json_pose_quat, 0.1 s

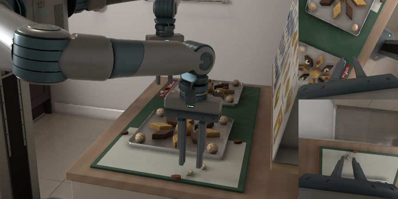R 650 -264 45, 0 0 -100, -100 3 0, 32. L 447 209 95, 0 0 -100, -84 -54 0, 34. Base. Camera 815 -1119 518, -29 90 -34, 95 31 0
{"right": {"position": [0.650, -0.264, 0.045], "rotation": [0.001, -0.697, 0.718, 0.000], "gripper": 0.032}, "left": {"position": [0.447, 0.209, 0.095], "rotation": [0.001, -0.877, 0.480, 0.000], "gripper": 0.034}, "base": [0.000, 0.000, 0.000]}

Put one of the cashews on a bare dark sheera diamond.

{"right": {"position": [0.650, -0.264, 0.042], "rotation": [0.001, -0.695, 0.719, 0.000]}}
